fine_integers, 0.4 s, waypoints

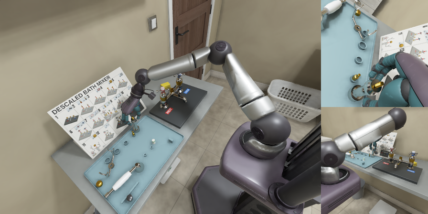R 595 210 914, 0 0 -100, 18 98 0, 38, tips 15 20 124, 24 73 125, 6 73 125, -10 40 66, -21 39 60. Base. Camera 121 470 1504, 50 -50 -71, -76 -65 -9
59475,20998,91361,-2910,-31264,27,3802,1487,2035,12418,2401,7330,12546,640,7343,12515,-993,4013,6591,-2128,3933,5958,0,0,0

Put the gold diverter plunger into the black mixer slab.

59548,21010,91292,-3052,-31257,30,2728,1487,2535,12418,2402,6719,12548,640,6732,12517,-999,4009,6550,-2103,3943,5954,-6,-3,2
